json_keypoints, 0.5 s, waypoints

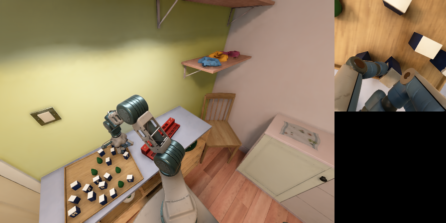R 580 59 852, 0 0 -100, 85 -53 0, 19, tips 0 -18 157, -23 0 98, 0 19 158, -21 0 125. Base. Camera 7 108 1576, 61 -50 -62, -64 -77 0
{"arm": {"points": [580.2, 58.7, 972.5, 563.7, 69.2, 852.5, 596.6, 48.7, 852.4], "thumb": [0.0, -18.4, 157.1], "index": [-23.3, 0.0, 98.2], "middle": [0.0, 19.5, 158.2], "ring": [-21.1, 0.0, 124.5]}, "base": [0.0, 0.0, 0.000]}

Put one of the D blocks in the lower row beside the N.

{"arm": {"points": [576.7, 52.7, 1006.3, 566.4, 59.2, 886.3, 587.2, 46.9, 886.3], "thumb": [0.0, -11.1, 153.4], "index": [-23.1, 0.0, 97.9], "middle": [0.0, 6.1, 152.4], "ring": [-20.9, 0.0, 124.3]}}
